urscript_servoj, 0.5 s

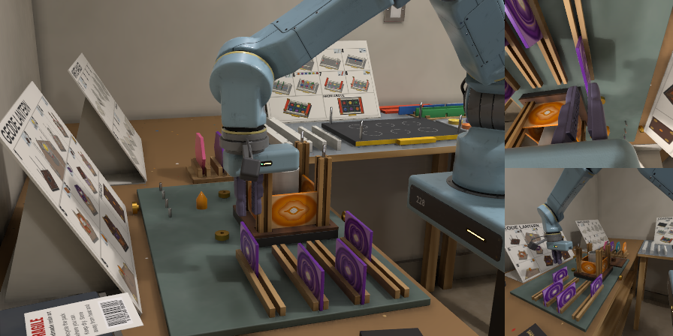R joints -38 49 -36 87 15 65 62, 616 164 116, -1 0 -100, 100 5 -1, 12. Torso joints 530. Base. Camera 806 905 406, -25 -92 -29, -97 26 0
servoj([-0.6627, 0.8519, -0.6338, 1.5112, 0.2597, 1.1423, 1.0745])
rq_move(213)
set_torso([0.530])
set_base([0.000, 0.000, 0.0000])

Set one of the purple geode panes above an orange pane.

servoj([-0.6645, 0.8781, -0.6339, 1.5100, 0.2910, 1.1116, 1.1178])
